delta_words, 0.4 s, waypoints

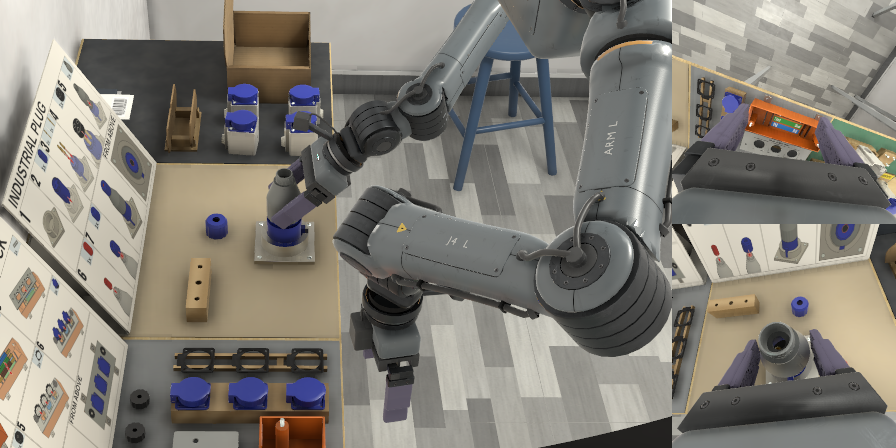R -51 1178 1374, -71 70 -8, -10 0 99, 70. L 96 1058 902, 0 100 0, 21 0 -98, 94. Base. Camera 1271, 2 66 75, 100 -3 0

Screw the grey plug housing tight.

R right 3 up 4 tipaway 3 tipright 29 L right 0 B500500500
